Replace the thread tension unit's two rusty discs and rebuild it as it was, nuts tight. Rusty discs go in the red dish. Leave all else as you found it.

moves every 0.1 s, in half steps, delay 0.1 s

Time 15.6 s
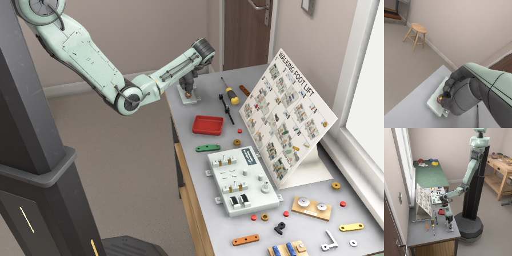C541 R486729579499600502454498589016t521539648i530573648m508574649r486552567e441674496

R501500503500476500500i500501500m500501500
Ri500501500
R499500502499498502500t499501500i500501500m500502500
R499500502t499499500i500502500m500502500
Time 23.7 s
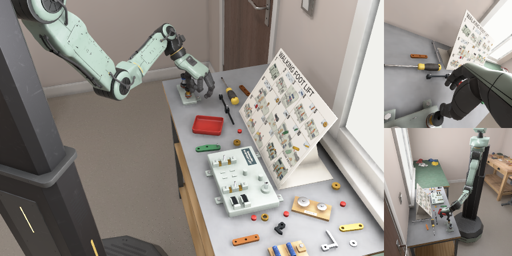C541 R498728573502600498585497448049t521527648i531596650m508596650r486549579e430671510

R489500522t502492501
R481502514t499490501
R476502506t497489501
R473500498t494490500
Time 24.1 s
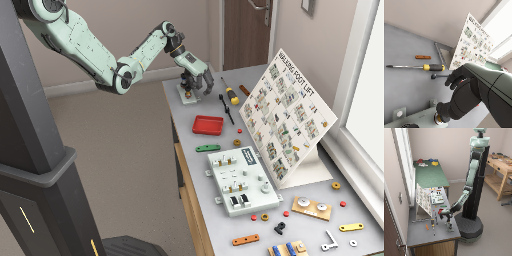C541 R496728577502600498585497448054t526522649i531596650m508596650r486549579e429670513

R469502492t492491500
R476502490t490494500
Rt491498500
Rt498502500
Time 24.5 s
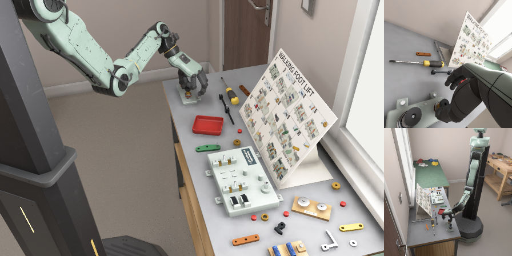C541 R491728576503600498585497448065t519512649i531596650m508596650r486549579e427672511

Rt501504500
Rt502505500
hold
R502500494t502504499
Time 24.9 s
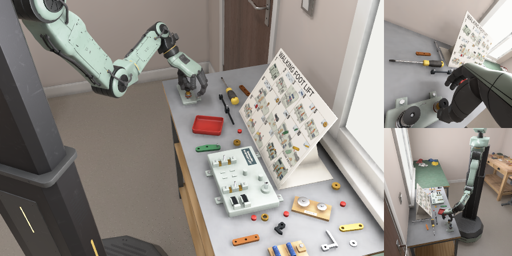C541 R491728576502600498585497448063t518514649i531596650m508596650r486549579e427672511

R507500483t502505499
R508500473
R511498472t500508500
R517498479t500511500
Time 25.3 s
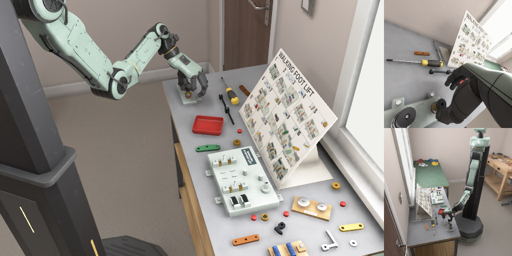C541 R492728573502600498585497448067t519509648i531596650m508596650r486549579e426674507

R524500488t502513500
R527500498t504513500
R527500508t507512500
R522498520t509507500
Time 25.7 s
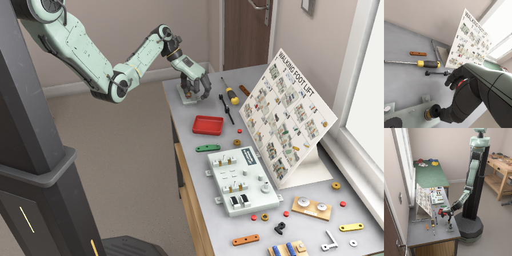C541 R496728570502600498586497448056t514520648i531596650m508596650r486549579e428673507

R511500526t509501501
R500500528t507496501
R490500524t503493501
R486500518t500491501
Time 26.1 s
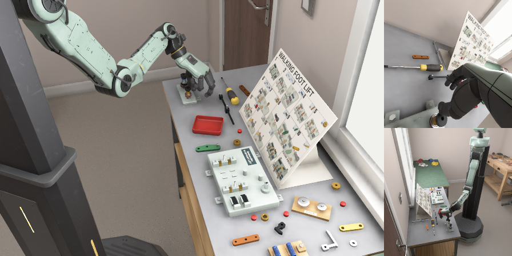C541 R498728575502600498585497448049t524527648i531596650m508596650r486549579e430671512

R479502509t497490501
R475500503t495490500
R470502495t493490500
R471502491t491491500
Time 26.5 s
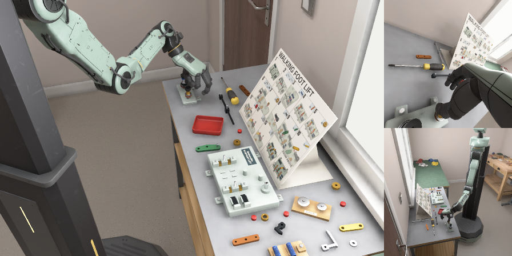C541 R494728578502600499585497448058t527519649i531596650m508596650r486549579e428671512

R481502493t490495500
Rt492499499
R503500499t499503500
Rt502504500
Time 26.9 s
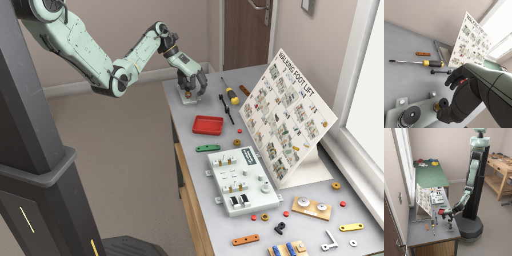C541 R491728576502600498585497448065t517512648i531596650m508596650r486549579e427672511

Rt503504500
Rt503505500
R503500488t502505500
R505500476t502505500
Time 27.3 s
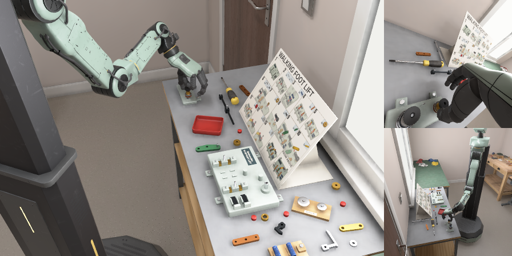C541 R491728576502600498585497448063t519513649i531596650m508596650r486549579e427672510

R511500472t501507500
R515500474t500510500
R520500482t500513500
R527500491t502514500
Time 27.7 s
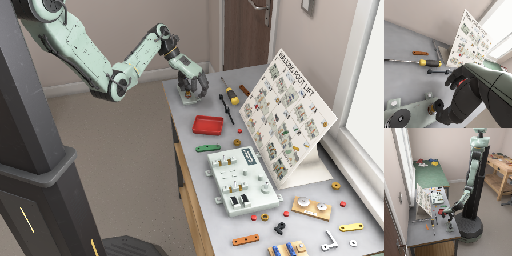C541 R492728571502600498586497448067t517510649i531596650m508596650r486549579e427674506

R529500503t505514500
R525498514t508510500
R515498523t508504500
R506500528t507498500
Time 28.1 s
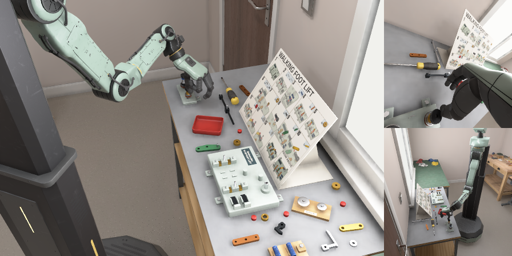C541 R498728572502600498586497448050t518527648i531596650m508596650r486549579e429672509

R496502526t504495500
R489500522t502491500
R482500512t499490501
R476500506t496490501
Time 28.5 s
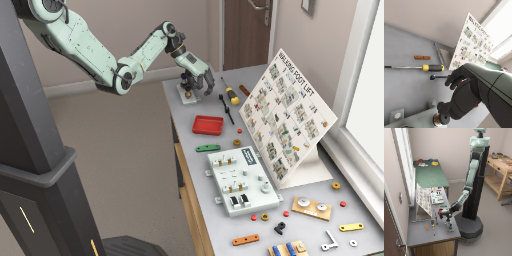C541 R497728577502600498585497448052t526525648i531596650m508596650r486549579e430670513

R470502499t494489501
R469502492t492490500
R476502490t490493500
Rt491498499
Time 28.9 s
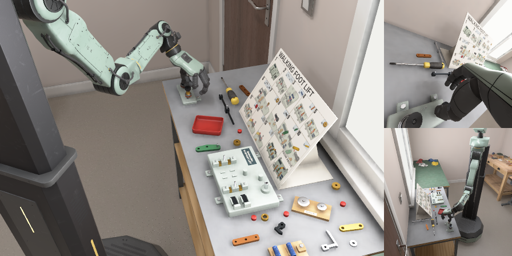C541 R492728577502600498585497448064t522513649i531596650m508596650r486549579e427672511

R501500498t497502500
Rt501504500
hold
Rt503504500
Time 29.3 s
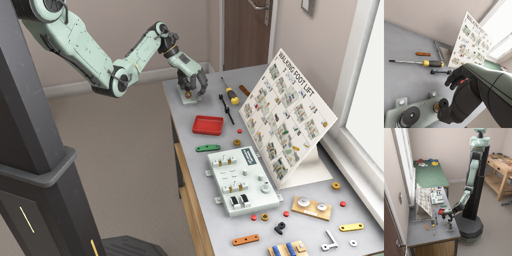C541 R491728576502600498585497448064t517513648i531596650m508596650r486549579e427672511

Rt502501500i500497500m500497500
R500498500500502500500i500494500m500494500
R497500501500504500500t501500500i500491500m500491500
R494500504500506500500i500489500m500490500
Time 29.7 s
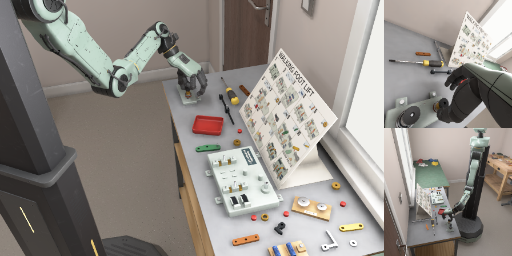C541 R491728576502600498585497447059t519513649i531592650m508592650r486549579e427672511

R490498504500510500500i500489500m500489500
R489498506500510500500t500506500i500501500m500500499
R489500506500510500500t500502500i500500501m500499500
R490500504500510500500t500504500i500498500m500498500
